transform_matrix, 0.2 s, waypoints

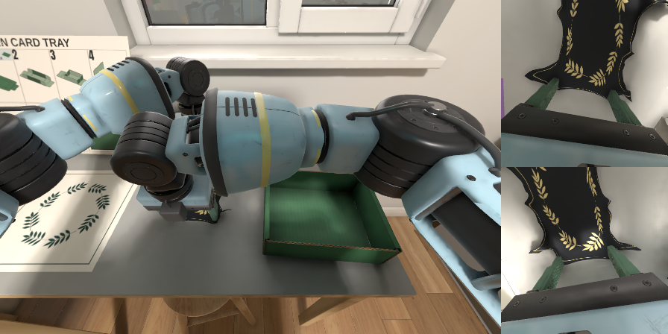R 449 123 794, 15 0 -99, 0 -100 0, 83. L 630 131 794, -14 0 -99, -2 100 0, 93. Base. Head 0 46. Camera 238 -1 1154, 70 0 -71, 0 -100 0
right matrix: 0.989 0.004 0.146 0.449 0.004 -1.000 0.000 0.123 0.146 0.001 -0.989 0.794; gripper: 0.083
left matrix: -0.991 -0.024 -0.135 0.630 -0.024 1.000 -0.003 0.131 0.135 0.000 -0.991 0.794; gripper: 0.093
base: 0.000 0.000 0.000
head: -0.001 0.799

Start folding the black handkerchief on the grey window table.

right matrix: 0.992 0.004 0.122 0.444 0.004 -1.000 0.001 0.123 0.122 0.000 -0.993 0.781; gripper: 0.084
left matrix: -0.991 -0.025 -0.134 0.634 -0.025 1.000 -0.003 0.134 0.134 0.000 -0.991 0.780; gripper: 0.094
